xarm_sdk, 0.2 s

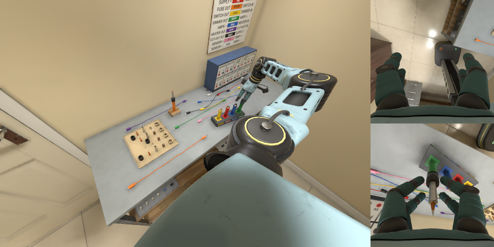R 208 -757 135, 18 2 -98, -11 99 0, 29, tips 19 -22 131, 19 23 131, -19 22 131, -19 -22 131. L 391 268 328, 0 0 -100, 0 -100 0, 112, tips 19 66 131, 19 -66 131, -19 -66 131, -19 66 131. Base. Head -52 50. Camera 100 -62 619, 40 -51 -76, -78 -62 0
right.set_servo_cartesian([208.2, -756.7, 134.8, 179.8, 10.4, -173.7])
right.set_gripper_position(219)
right.move_thumb(18.9, -22.3, 130.9)
right.move_index(18.6, 22.7, 130.9)
right.move_middle(-18.6, 22.2, 130.8)
right.move_ring(-18.6, -22.2, 130.7)
left.set_servo_cartesian([390.7, 268.2, 327.7, -180.0, 0.1, 0.0])
left.set_gripper_position(850)
left.move_thumb(18.6, 66.1, 131.0)
left.move_index(18.6, -66.1, 131.0)
left.move_middle(-18.6, -66.1, 131.0)
left.move_ring(-18.6, 66.1, 131.0)
base.move(0.0, 0.0, 0.0)
head.move(-51.6, 49.5)

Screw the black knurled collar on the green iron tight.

right.set_servo_cartesian([204.9, -747.2, 134.6, 179.5, 9.3, -140.3])
right.move_thumb(18.9, -23.1, 130.9)
right.move_index(18.6, 22.8, 130.9)
right.move_middle(-18.6, 21.6, 131.2)
right.move_ring(-18.6, -22.6, 130.8)
left.set_servo_cartesian([390.7, 268.2, 327.6, -180.0, 0.2, 0.0])
base.move(0.0, -0.1, 0.0)
head.move(-51.5, 49.5)
